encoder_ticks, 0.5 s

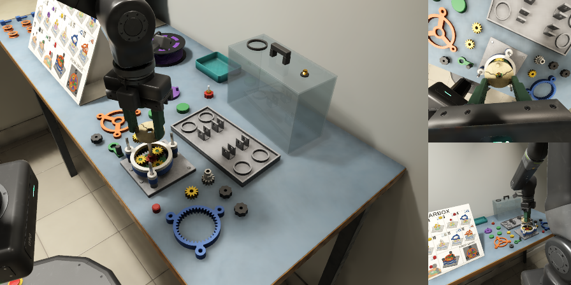R joints -10 22 106 0 52 -41, 435 1 119, 0 0 -100, 78 -62 0, 48. Torso joints 458. Base. Camera 407 -542 567, 22 70 -68, 95 -31 -1
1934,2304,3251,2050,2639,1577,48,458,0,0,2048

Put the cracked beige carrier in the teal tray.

1800,2402,3097,2048,2693,1882,38,458,0,0,2048
